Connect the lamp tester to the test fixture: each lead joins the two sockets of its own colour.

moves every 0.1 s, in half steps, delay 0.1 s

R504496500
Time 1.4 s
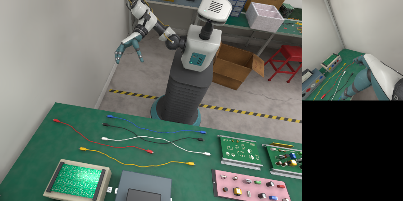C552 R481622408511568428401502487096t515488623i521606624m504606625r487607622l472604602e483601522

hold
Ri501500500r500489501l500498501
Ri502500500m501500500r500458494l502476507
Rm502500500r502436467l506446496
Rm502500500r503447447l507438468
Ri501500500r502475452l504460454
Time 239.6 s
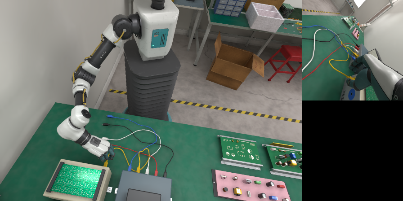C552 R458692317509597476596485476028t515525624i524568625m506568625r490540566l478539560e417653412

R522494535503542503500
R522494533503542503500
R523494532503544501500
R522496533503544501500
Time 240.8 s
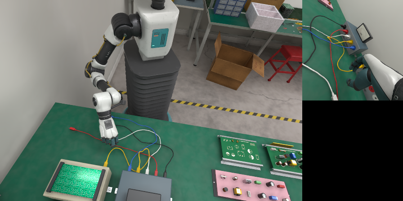C552 R459695337486598484542491410028t515525624i524568625m506568625r490540566l478539560e426669439

R474512536503542503500
R474514536504544505500
R474516536504542505500
R477518533503540503500
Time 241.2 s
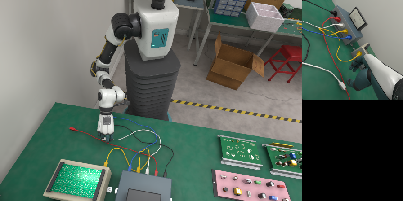C552 R454698345481598491515494401028t515525624i524568625m506568625r490540566l478539560e433673446

R482520523501532504500
R490522514501524502500
R498516507501512502500
hold
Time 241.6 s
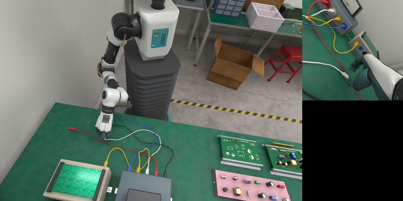C552 R451702349479598496494495400028t515525624i524568625m506568625r490540566l478539560e440676450

R502498499
hold
hold
R509508495
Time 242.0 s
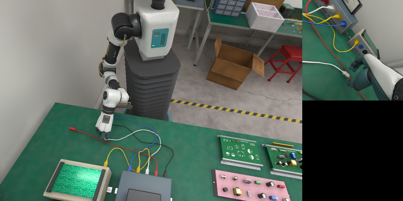C552 R451703349478598496494495400028t515525624i524568625m506568625r490540566l478539560e440676450

R521524487500502500500
R523538486
R516544490
R503538495
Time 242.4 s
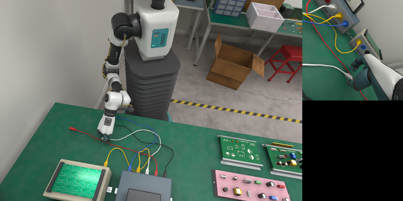C552 R453708347478598497493495400028t515525624i524568625m506568625r490540566l478539560e448679449

R494524496
R487510492
R484502489
R484500495
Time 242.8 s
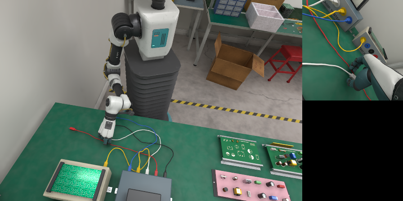C552 R452713346478598497493495400028t515525624i524568625m506568625r490540566l478539560e447678449

R486500503
R492500507i500502500
R496500506
hold
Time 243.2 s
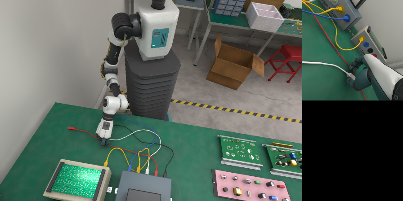C552 R450713346478598496493495400028t515525624i524569625m506568625r490540566l478539560e442677449

hold
Rt500501500m500498500
R499500504t500511500i499489500m500489500
R499500504503500503500
R497500505t500505500i499488500m500494500
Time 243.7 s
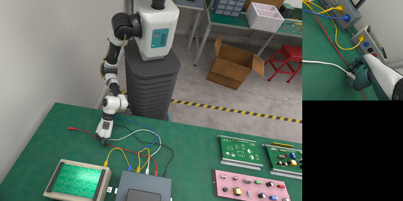C552 R449713346478598496493495400019t515530625i524566626m506563626r490540566l478539560e442677449

Rt500502500i500502500
R503498501500500500500t502518493i499492497m500491495r500500499l501500499
Rt505535483i497484493m499482491r500500497l501500497
R503498501t506541475i496478490m498478487
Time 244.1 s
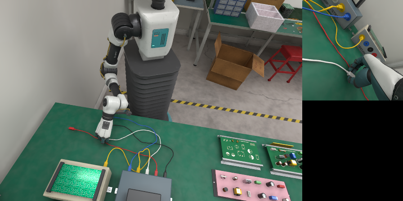C552 R449713347477597497493496400009t515535624i524560625m507559625r490540565l479539559e442677449

Rt506540476i496478490m498478487r500500497
Rt504534482i499480491m498480489r500500497l501500497
R502494499t501530485i503481492m499483491
R503484497m500485493r500500497
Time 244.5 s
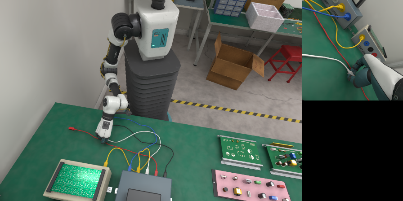C552 R449713347477597497493496400007t518537623i519561625m506557624r490540561l479539556e442677449

R505470496497502499500t498528486i500483493m498486493r500500497l500500498
R508446497t498526489i499487496m496487494l500500498
R513426502t497523490i499489496m497488494r500501498l500500498
R525410506t499521492i499491497m499489495l500501498
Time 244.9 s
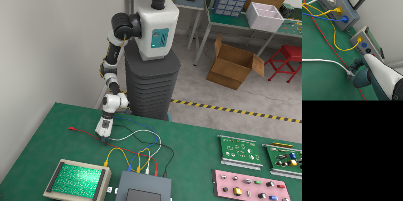C552 R450708346478597497492495400008t516536624i523559625m507558625r491540559l479539553e441677448

R537410511t499519493i499492497m499490495r499501499
R542428511t500519493m499489495r499501499
R535456511l500501499
R521480506t500519493i500493498m499490495r500501499
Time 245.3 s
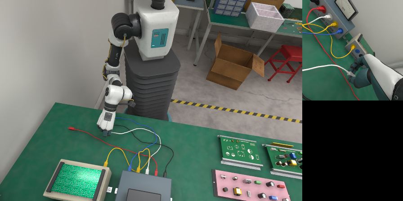C552 R456691348478597496492494400009t514535624i523559625m507558625r490541557l479540552e451680443

R509492503t501521492i499492497m499489495r500501499
Rt501522491m498488494l500501500
Rr500502499
hold
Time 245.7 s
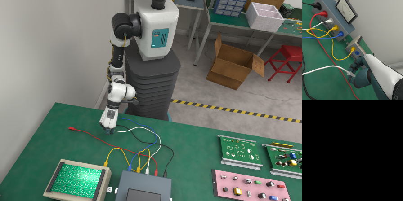C552 R458690349478597496492495400009t514535624i523559625m506558625r490542556l478541551e453680443

Rt502524490i499490496m500487494
Rt502525490i499489496
R502498499t502526489m500486493
R504500499
